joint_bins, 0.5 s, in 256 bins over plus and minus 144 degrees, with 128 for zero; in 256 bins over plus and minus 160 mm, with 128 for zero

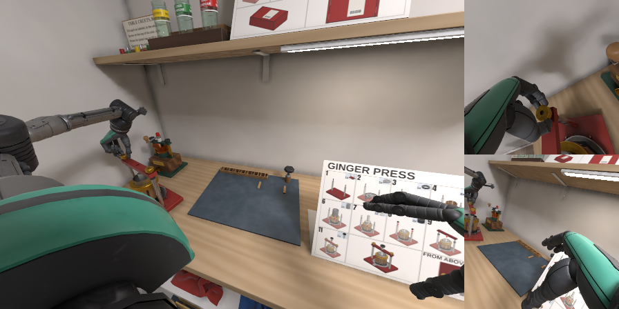R joints 65 65 -61 131 106 -29 -3, 375 1 272, -4 64 -77, 49 68 54, 96, tips 15 -12 123, 21 106 124, 4 106 125, -13 107 122, -28 104 102. L joints 54 114 -62 72 70 -82 87, 162 824 226, 0 1 -100, 53 -85 -1, 22, tips 16 -29 124, 24 -66 125, 6 -67 125, -10 -40 65, -22 -39 59. Torso joints 294. Base. Head 46 26. Camera 98 66 526, 59 64 -48, 71 -70 -5

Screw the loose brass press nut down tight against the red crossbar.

128 128 128 128 128 128 128 255 128 128 128 128 128 128 128 128 128 128 128 128 128 128 128 143 136 117 131 146 151 72 13 129 119 124 127 132 127 128 132 126 128 128 125 128 128 125 128 128 128 128 128 128
